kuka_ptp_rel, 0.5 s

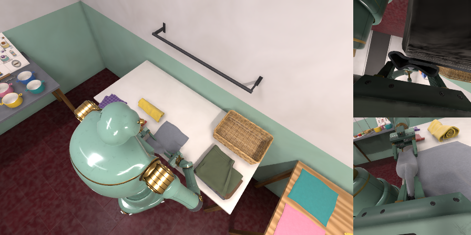R joints 14 40 -61 84 -67 47 -126, 275 -78 23, 0 92 -39, 100 1 1, 12. L joints 14 40 -65 86 -64 42 -125, 260 67 19, 0 -92 -39, 100 1 -1, 73. Torso joints 427. Base. Camera -58 -362 1288, 42 29 -86, 64 -76 6

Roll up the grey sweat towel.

R: GRIP(5.7)
L: PTP_REL {A1 -0.42, A2 0.19, A3 -0.03, A4 0.49, A5 -0.02, A6 -0.43, A7 0.10}
L: GRIP(56.1)
